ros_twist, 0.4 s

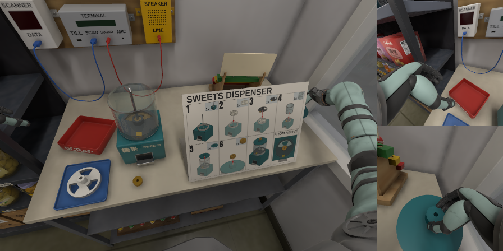R 514 -678 83, 29 32 -90, 74 -67 0, 32, tips 12 15 104, 17 60 105, 3 59 105. L 497 239 287, 40 -40 -82, -70 -71 0, 46, tips 13 -10 105, 18 -68 105, 3 -69 105. Base. Head -19 42. Camera 136 -29 568, 61 -24 -75, -32 -95 4

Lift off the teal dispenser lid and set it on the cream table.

right_twist: {linear: {x: 0.001, y: 0.021, z: -0.117}, angular: {x: 0.01, y: 0.00, z: -0.04}}
right_gripper: {position: 0.017}
right_thumb: {thumb_x: -0.002, thumb_y: 0.001, thumb_z: 0.000}
right_index: {index_x: 0.000, index_y: 0.000, index_z: 0.000}
right_middle: {middle_x: 0.000, middle_y: 0.000, middle_z: 0.000}
left_twist: {linear: {x: 0.000, y: 0.000, z: 0.000}, angular: {x: 0.00, y: 0.00, z: 0.00}}
left_gripper: {position: 0.046}
left_thumb: {thumb_x: 0.000, thumb_y: 0.000, thumb_z: 0.000}
left_index: {index_x: 0.000, index_y: 0.000, index_z: 0.000}
left_middle: {middle_x: 0.000, middle_y: 0.000, middle_z: 0.000}
cmd_vel: {linear: {x: 0.000, y: 0.000}, angular: {z: 0.000}}
head: {pan: 0.00, tilt: 0.00}
